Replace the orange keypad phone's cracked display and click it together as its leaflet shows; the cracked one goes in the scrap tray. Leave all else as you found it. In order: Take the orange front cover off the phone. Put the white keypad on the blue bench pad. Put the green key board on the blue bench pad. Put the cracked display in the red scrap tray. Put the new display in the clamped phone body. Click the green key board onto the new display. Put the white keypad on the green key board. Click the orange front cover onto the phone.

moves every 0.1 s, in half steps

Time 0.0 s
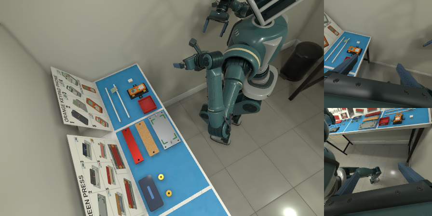C559 R566696496460565435421512561110e632708570 L518663414456561565586509550110e551691335

hold
B500501501
B501503504
B501507508
B502511512
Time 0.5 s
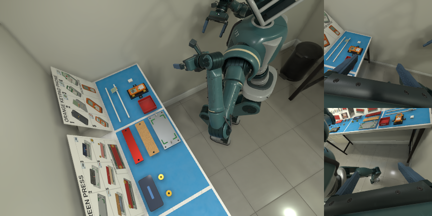C559 R565696495461565435421512560110e630708569 L517663412455561565585509551110e551691333

B502514515
B503517519
B503521523
B503524526
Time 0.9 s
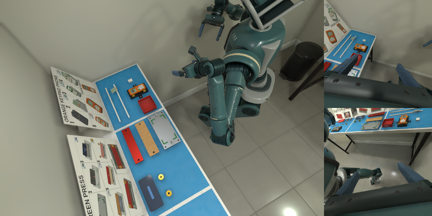C559 R558696486465565433418512555110e618708564 L515663401451561562582509556110e553691323

B503526529
B504529532
B505531535
B505533537
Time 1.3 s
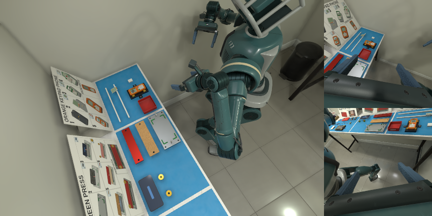C559 R547696470471565430413512547110e600708553 L512663381446561557577509563110e558691308

B505535539
B505537541
B505538542
B505539543
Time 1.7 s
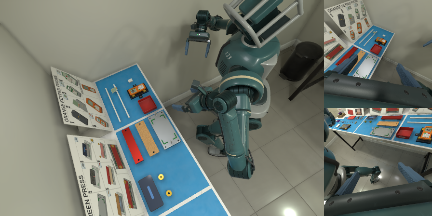C559 R535696448480565427408513536110e578708537 L512663356439561550569509572110e566691289

B505540544
B505540544
B505540544
B505539544
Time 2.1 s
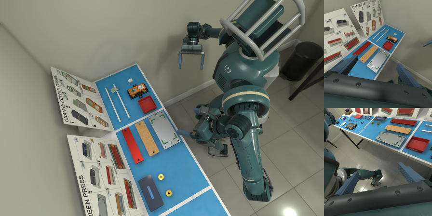C559 R526696423490565425404513524110e557708517 L515663328433561542558509581110e577691269

B505539544
B505538542
B505537540
B504535539
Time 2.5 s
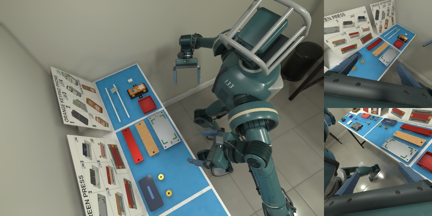C559 R520696398499565424401513512110e539708495 L521663302428561533548508587110e590691252

B504533537
B504531535
B504528532
B504526529
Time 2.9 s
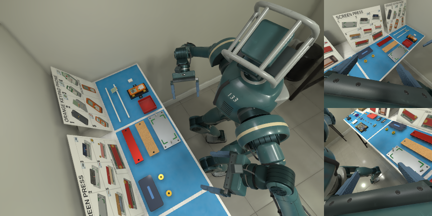C559 R518696377507565425401513501110e526708475 L529663282425561525538508592110e603691239

B504523526
B503520522
B502517519
B502514515
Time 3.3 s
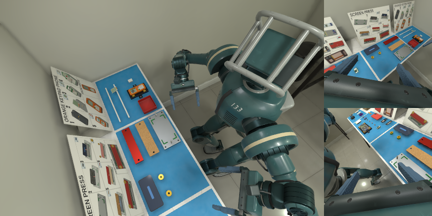C559 R518696363513565425401512494110e519708461 L535663269424561520532508594110e612691231

B502510512
B501507508
hold
hold
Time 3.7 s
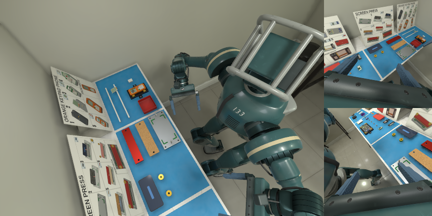C559 R518696358514565426401512492110e516708456 L538663264423561518529508595110e616691228

hold
hold
hold
R493502507500504500474
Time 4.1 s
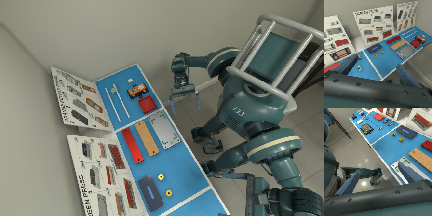C559 R518696358514565426401512492110e516708457 L537663264423561518529509595110e616691228

R483504517500508503500
R465506534500516503500
R447508550498524504500
R435512563498530504500
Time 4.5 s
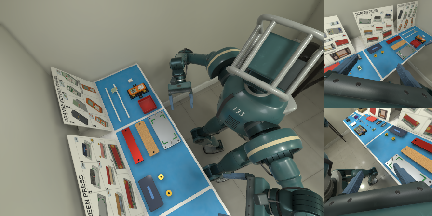C559 R510698365505565424401511503084e524706465 L537663264423561518530509595110e616691228

R429514570499534506500
R426514572499534506500e573490544
R423514571497534507500
R423514571497534507500
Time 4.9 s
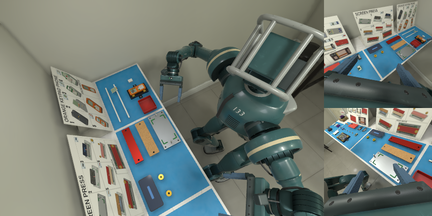C559 R495701380483563425404507528084e540704475 L537663264423561518530509595110e616691228

R424512573499536506500
R425512575499536506500
R425512575499536506500
R425514575497536507500
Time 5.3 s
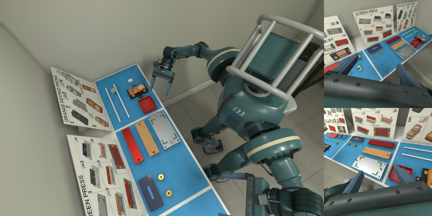C559 R478704396462562432414504552084e548707476 L537663264423561518529509595110e616691228

R425514575497536507500
R424514576499536506500
R424512576499536506500
R427512576497534507500
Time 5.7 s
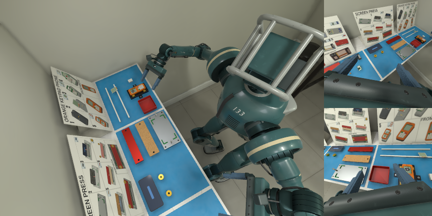C559 R462707413443559443431501572084e551711475 L537663264423561518529509595110e616691228

R428512578497534507500
R432512573498534504500
R440510564498530504500
R456506546498522504500
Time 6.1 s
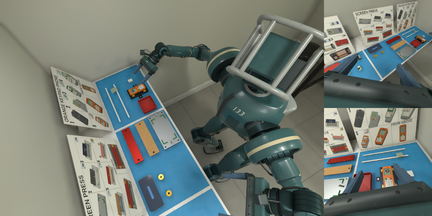C559 R448710428429556458449500586084e550712474 L537663264423561518529509595110e616691228

R474504528500514503500
R486502515
R495500506500504500500
R498500501
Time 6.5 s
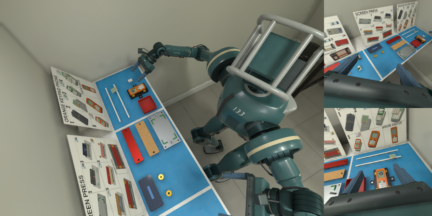C559 R444710432426555463455500589084e549712473 L537663264423561518529509595110e616691228

hold
hold
R499514498500500500476
R498530497502500499500
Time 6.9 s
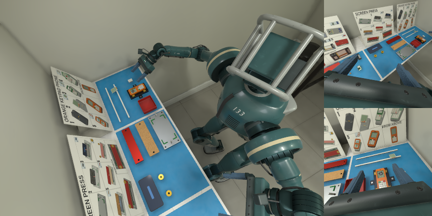C559 R444712432426555463456500590075e549712473 L537663264423561518529509595110e616691228

R494554495502500496500
R491570494502500496500
R491578494502500496500
R494570495504500495500
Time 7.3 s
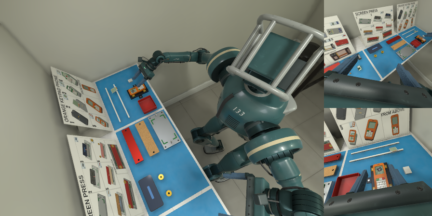C559 R443727431427558464455500590060e551716471 L537663264423561518529509595110e616691228

R495550496502502496500
R496530498500502497500
R499518498
R499510498
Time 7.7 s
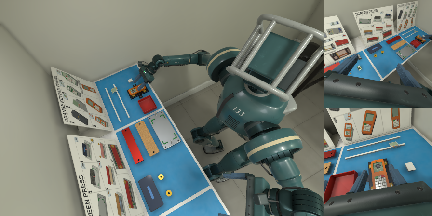C559 R442733430428560465456500590060e551718469 L537663264423561518529509595110e616691228

R500506500
hold
R500502500
hold
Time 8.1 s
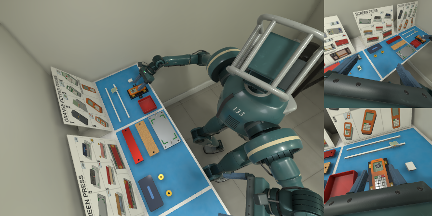C559 R442734430428560465456500590060e551718469 L537663264423561518529509595110e616691228

hold
hold
R496512498
R492526496500498500500
R492526496
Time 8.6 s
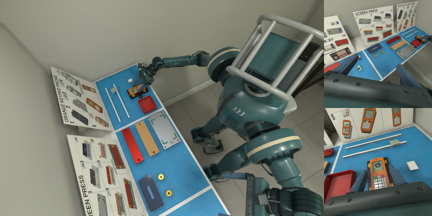C559 R441737429429560464455500589060e551719468 L537663264423561518529509595110e616691228

R495518496
R499512498
hold
hold
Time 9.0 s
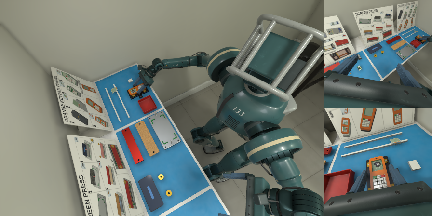C559 R441739429429560464455500589060e551720467 L537663264423561518529509595110e616691228

R499502498500500500476
hold
R500500500
hold
